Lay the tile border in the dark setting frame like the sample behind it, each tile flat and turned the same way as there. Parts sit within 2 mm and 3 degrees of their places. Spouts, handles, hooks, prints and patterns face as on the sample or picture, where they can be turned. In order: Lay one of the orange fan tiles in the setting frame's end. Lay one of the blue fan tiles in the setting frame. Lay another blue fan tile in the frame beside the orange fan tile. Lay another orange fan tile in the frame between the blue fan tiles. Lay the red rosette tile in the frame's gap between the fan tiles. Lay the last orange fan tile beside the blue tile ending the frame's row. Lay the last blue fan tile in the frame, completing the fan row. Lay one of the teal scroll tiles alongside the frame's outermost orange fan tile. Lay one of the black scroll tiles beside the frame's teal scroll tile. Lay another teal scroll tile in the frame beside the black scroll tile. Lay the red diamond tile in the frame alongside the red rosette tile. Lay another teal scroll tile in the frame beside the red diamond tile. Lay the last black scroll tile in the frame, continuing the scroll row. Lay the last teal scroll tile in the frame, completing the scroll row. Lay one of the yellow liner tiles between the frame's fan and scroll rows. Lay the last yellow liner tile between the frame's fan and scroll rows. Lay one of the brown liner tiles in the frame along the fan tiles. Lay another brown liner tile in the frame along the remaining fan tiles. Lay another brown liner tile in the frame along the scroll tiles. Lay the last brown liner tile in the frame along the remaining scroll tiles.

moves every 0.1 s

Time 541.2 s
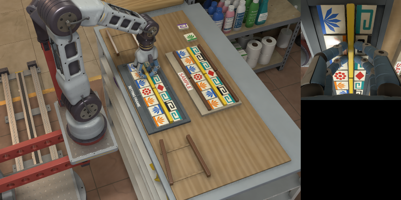C550 R499781523499600500593500538012t518486647i518515647m482514647r482486647e434669476

Rt500496500i500505500m500505500r500496500
Rt500497500i500504500r500498500
Ri500502500m500502500
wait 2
R500498500
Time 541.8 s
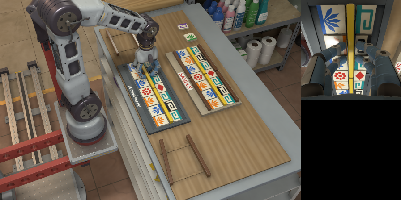C550 R499781523499600500593500538019t518483647i518518647m482518647r482483647e434669476

R500495500
R498489502i500499500
R495486507t500499500i500500499r500499500
R486487518t500496500i500503500m500503500r500496500
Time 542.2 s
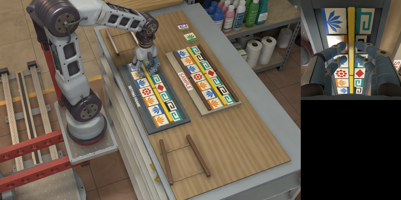C550 R498778524499600500593500538019t518483647i518518647m482518647r482483647e432669475

R478492529
R469496540500501500500
R463499548i500501500
R460500552
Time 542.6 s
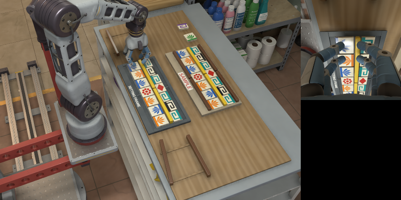C550 R487775539500600500593500537026t518479647i518521647m482521647r482479647e433669475

R459500553
R459500554500501501500
R459501554
R461502551
